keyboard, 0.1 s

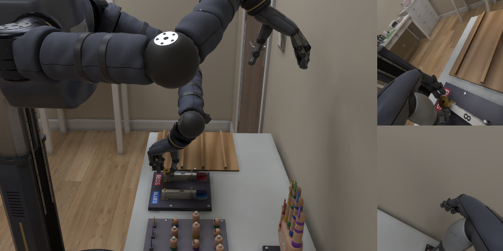R 214 274 889, 0 100 0, 100 0 -6, 96, tips 15 -12 123, 21 106 124, 4 106 125, -13 107 122, -28 104 102. L -67 653 989, 0 100 0, 81 0 -58, 28, tips 15 -25 125, 24 -68 125, 6 -69 126, -10 -40 66, -21 -39 60. Camera 699, 0 45 89, 100 0 0

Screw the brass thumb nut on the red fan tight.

L> d1 q11 x1
